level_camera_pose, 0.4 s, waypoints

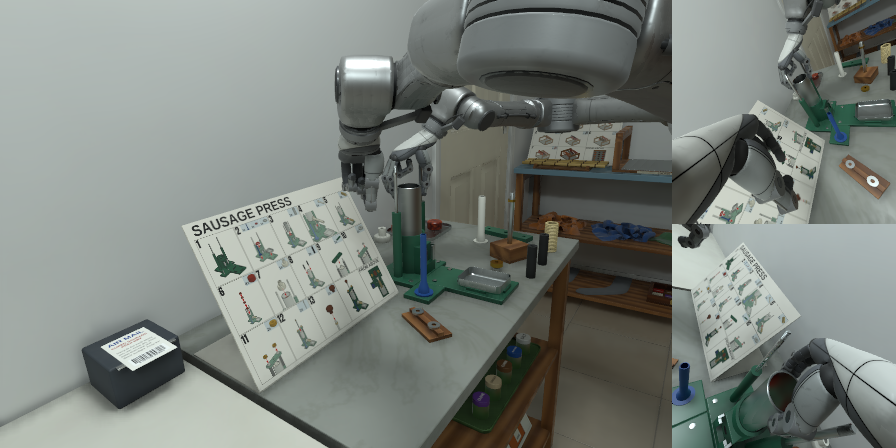R 161 248 1034, 0 100 -1, -100 0 6, 52, tips 13 16 134, 26 85 136, 7 84 136, -11 47 60. L 43 201 736, 0 100 0, 10 0 -100, 11, tips 17 -31 122, 18 -70 123, 7 -47 80, -11 -43 71. Base. Camera 1202, -2 30 96, 100 7 0
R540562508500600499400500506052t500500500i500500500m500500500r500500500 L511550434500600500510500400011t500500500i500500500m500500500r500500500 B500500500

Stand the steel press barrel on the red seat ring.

R540559509500600499400500506055t500498499i500502500m500502500r500499500
